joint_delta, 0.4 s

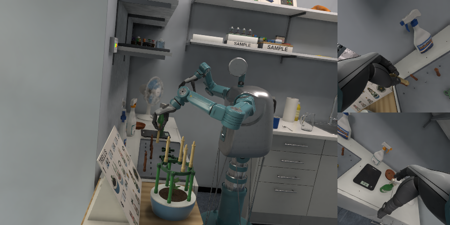R joints 86 66 -36 132 81 -107 55, 411 -291 347, 0 0 -100, 100 0 0, 96, tips 15 -12 123, 21 106 124, 4 106 125. L joints 78 74 -59 111 59 -78 51, 527 403 227, 2 0 -100, -96 -28 -2, 3, tips 15 -37 125, 22 -57 125, 4 -53 123. Torso joints 283. Base. Camera 401 1815 607, 6 -98 -20, -99 -9 12

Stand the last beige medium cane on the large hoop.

R497504501499500504497500 L502497500501498496502497t499490497i499504499m500505497 B491560501
